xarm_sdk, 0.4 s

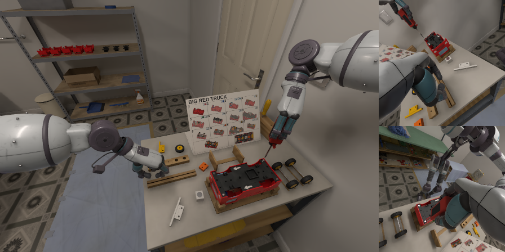R 611 -321 287, 0 0 -100, -84 54 0, 38, tips 22 27 153, 34 82 155, 9 89 155. L 517 151 116, 0 -1 -100, -12 99 -1, 4, tips 24 -41 134, 27 -76 136, 9 -54 93. Base. Camera 194 2 664, 75 2 -66, 2 -100 0
right.set_servo_cartesian([611.3, -320.5, 287.0, 179.7, -0.1, -122.8])
right.set_gripper_position(274)
right.move_thumb(21.8, 26.8, 152.9)
right.move_index(33.8, 81.9, 155.1)
right.move_middle(9.0, 89.4, 154.8)
left.set_servo_cartesian([516.8, 150.9, 116.1, -179.6, 0.1, -172.9])
left.set_gripper_position(26)
left.move_thumb(24.1, -41.1, 133.8)
left.move_index(26.5, -75.9, 135.7)
left.move_middle(8.9, -54.3, 93.1)
base.move(0.0, 0.0, 0.0)

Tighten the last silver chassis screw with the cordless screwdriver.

right.set_servo_cartesian([610.6, -320.7, 285.8, 179.8, 0.0, -122.7])
right.set_gripper_position(165)
right.move_thumb(23.5, 59.7, 143.0)
right.move_index(31.4, 63.5, 149.4)
right.move_middle(8.8, 73.6, 149.0)
left.set_servo_cartesian([516.5, 150.9, 115.9, -179.6, 0.1, -172.9])
left.move_thumb(24.1, -41.0, 133.8)
left.move_index(26.6, -75.4, 135.7)
left.move_middle(8.9, -54.3, 92.7)
base.move(0.2, -0.1, 0.0)
